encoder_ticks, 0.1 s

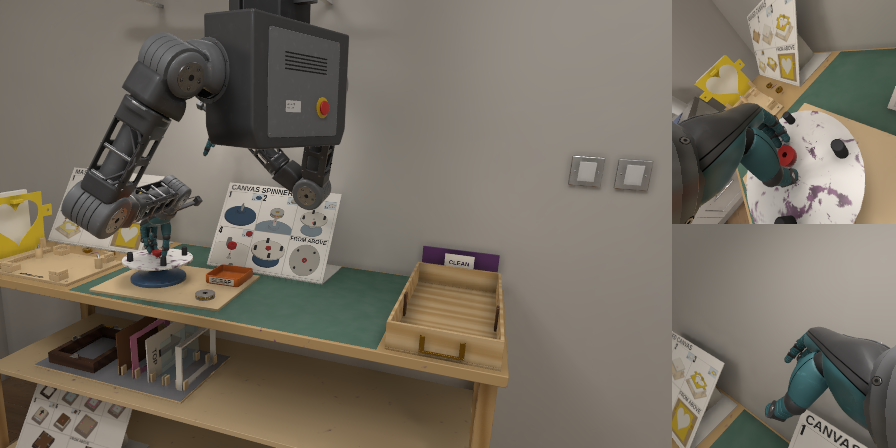R joints 9 12 -17 133 -29 -97 71, 515 -249 388, 52 6 -85, 50 -83 25, 48, tips 15 3 124, 15 90 125, 6 44 74, -10 40 66. L joints 22 23 -65 102 -5 -74 66, 441 20 99, 1 1 -100, -100 4 -1, 43, tips 15 -18 124, 24 -76 125, 6 -76 126, -10 -40 65. Torso joints 606. Base. Camera -767 862 533, 55 -81 -23, -82 -57 5
2148,2183,1855,3559,1718,949,2855,48,15,3,124,15,90,125,6,44,74,-10,40,66,2299,2305,1305,3205,1994,1203,2801,43,15,-18,124,24,-76,125,6,-76,126,-10,-40,65,606,0,0,2048

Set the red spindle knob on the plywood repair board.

2149,2183,1855,3559,1717,949,2854,48,15,4,125,15,90,126,6,44,74,-10,40,66,2373,2397,1254,3221,2183,1399,2561,43,15,-18,124,24,-75,126,6,-76,126,-10,-40,65,606,0,0,2048
